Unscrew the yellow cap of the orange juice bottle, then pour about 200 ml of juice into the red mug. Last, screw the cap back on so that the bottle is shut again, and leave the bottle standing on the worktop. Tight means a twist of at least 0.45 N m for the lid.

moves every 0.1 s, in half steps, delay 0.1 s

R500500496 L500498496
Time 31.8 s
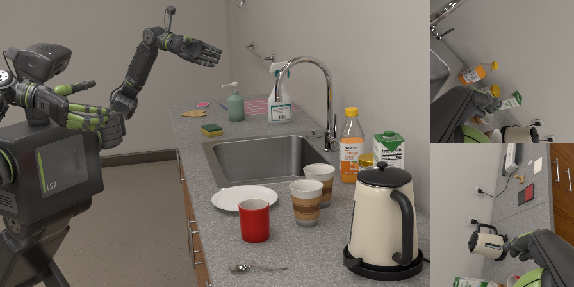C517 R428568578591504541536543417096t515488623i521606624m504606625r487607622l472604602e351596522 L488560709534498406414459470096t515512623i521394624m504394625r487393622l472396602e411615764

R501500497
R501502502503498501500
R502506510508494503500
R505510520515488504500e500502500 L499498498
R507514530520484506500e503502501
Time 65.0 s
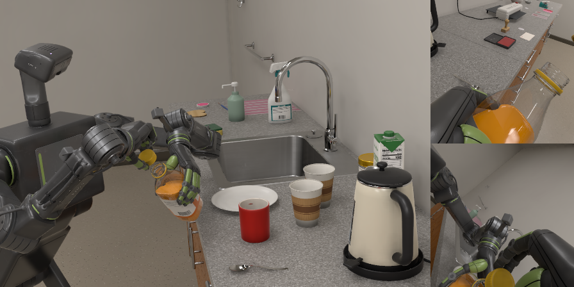C517 R452600566531578554505442581033t513523624i523570625m507573625r490543556l478541551e385624533 L464633589450570449423490563057t515484626i521409627m504417627r487415623l472416610e484635694

R489480490 L521452517501488522500
Rt503517496m499491497 L525446519501486526500
L525448521500484529500l501505501
L525454521501484530500
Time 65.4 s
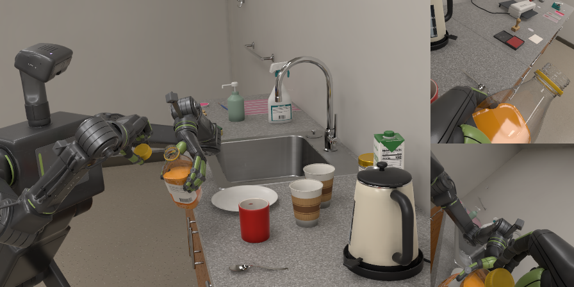C517 R451598565530578554505442581033t515523624i523570625m506572625r490543556l478541551e385622532 L469623593443559443420476555056t514484626i521409627m504417627r487415623l472415610e485632697

L526472523501484530500
L525490521500484529500
L524508522500484529500
L524518522501484530500
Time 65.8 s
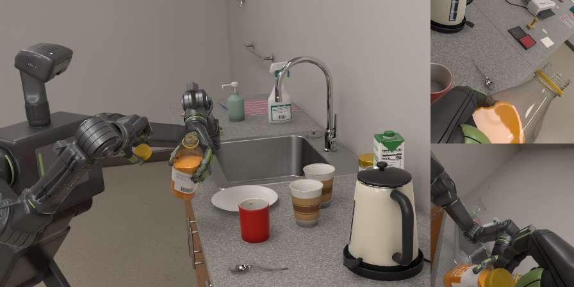C517 R451598565530578554505442581033t515523624i523570625m506572625r490543556l478541551e385622532 L475620597438545435422458546056t514484626i521409627m504417627r487415623l472415610e484633702

L524528522501484530500e486516542
L523530520501484530500e486516540
L523532520501484530500e485514538
L523530520501484530500
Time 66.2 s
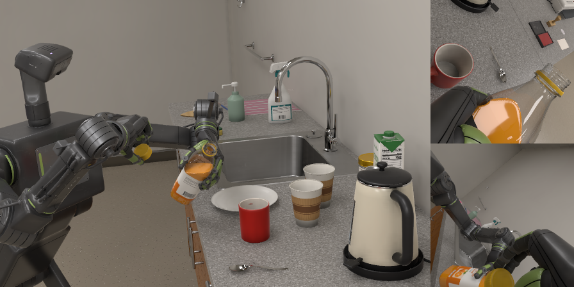C517 R451598565530578554505442581033t515523624i523570625m506572625r490543556l478541551e385622532 L480627601438530427428441537056t514484626i521409627m504417627r487415623l472415610e480636711

L523530520501484530500t504464493i500518501r500504500l500505501
L523530520501486530500
L520528519503486530500
L517526516504488527500
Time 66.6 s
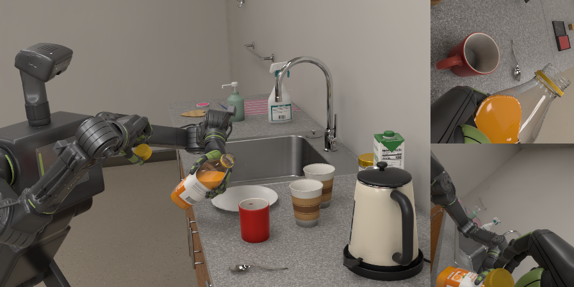C517 R451598565530578554505442581033t515523624i523570625m506572625r490543556l478541551e385622532 L486633605441516421440426530056t514484626i521409627m504417627r487414623l472415610e477638718

L510520511505490524500
L504516509506492522500
L499510507507496519500
L495506504508498516500
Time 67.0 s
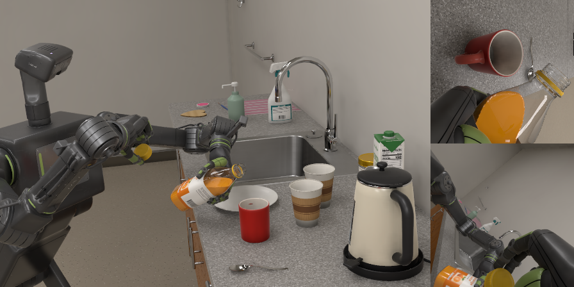C517 R451598565530578554505442581033t515523624i523570625m506572625r490543556l478541551e385622532 L488638607444509417451416525056t514484626i521409627m504417627r487414623l472414610e475639720

L492504502509500514500
L494504501509500514500t505464493r500503500
L494504501508500512500
L496502500505500511500
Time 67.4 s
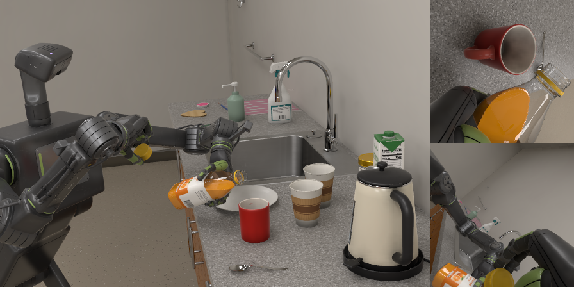C517 R451598565530578554505442581033t515523624i523570625m506572625r490543556l478541551e385622532 L487640607444507418459411521056t514484626i521409627m504417627r487414623l472414610e475640719

L496498500504500509500
L496498502
hold
L496496500503500501500t504461488i499527497m500523493r500506499l501500500
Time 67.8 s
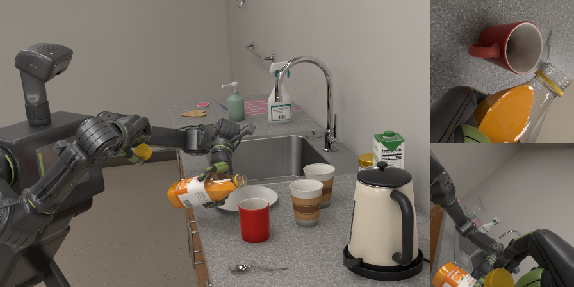C517 R451598565530578554505442581033t515523624i523570625m506572625r490543556l478541551e385622532 L487640608443506418462409519056t514484626i521409627m504417627r487414623l472414610e476640719

hold
Lt504460487i499526497m500525493
Lt506457484i500528495m501530492r500507499
Lt506456483i500529495m501531492
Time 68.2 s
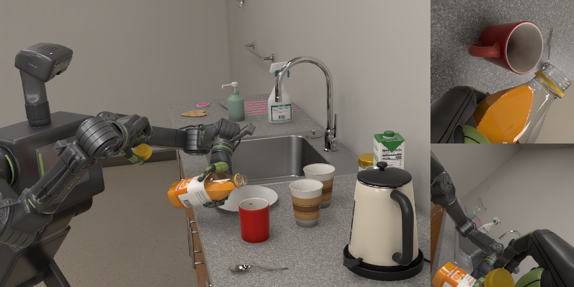C517 R451598565530578554505442581033t515523624i523570625m506572625r490543556l478541551e385622532 L487640607443506418463409519052t513483624i521415625m504418627r487415622l472413610e476640718

Lt506455483i500529495m500532492r501507499
Lt507453482i499528495m500533491r500507499
hold
Lt507451481i499529494m501534490r500507499
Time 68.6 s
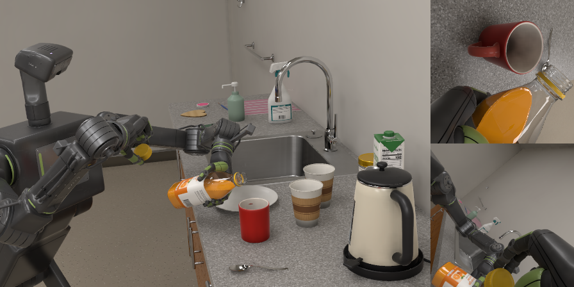C517 R451598565530578554505442581033t515523624i523570625m506572625r490543556l478541551e385622532 L487640607443506418463409519050t513484624i521418625m504421628r487417621l472413610e476640718

hold
hold
Lt508450480i500530494m502535488
Ri500492498m500492498
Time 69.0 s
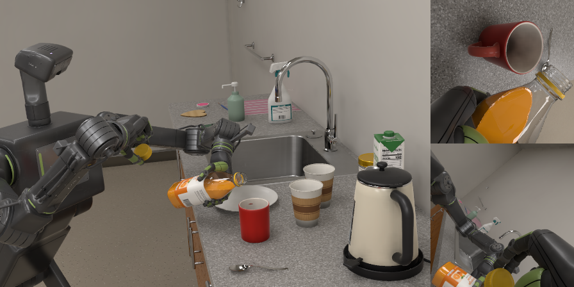C517 R451598565530578554505442581033t515523624i523570625m506572625r490543556l478541551e385622532 L487640607443506418463409519049t512484624i521419625m503423630r487417621l472413610e476640718

hold
hold
hold
hold
